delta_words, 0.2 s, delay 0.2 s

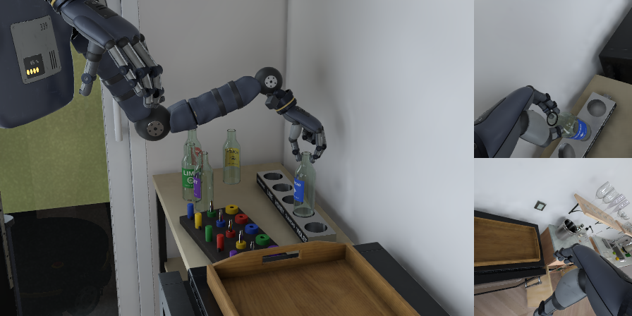R -168 254 913, 0 100 0, 93 0 -36, 96, tips 15 -12 123, 21 106 124, 4 106 125, -13 107 122, -28 104 102. L 181 619 1597, 0 100 0, -99 0 14, 19, tips 15 -29 124, 24 -63 125, 6 -63 125, -10 -42 56, -22 -42 51. Base. Camera 819, 0 36 93, 100 0 0

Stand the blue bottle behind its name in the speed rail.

R right 0 L down 10 close 15t502482494i498510497m500509496r500500500l500500500 B500500500
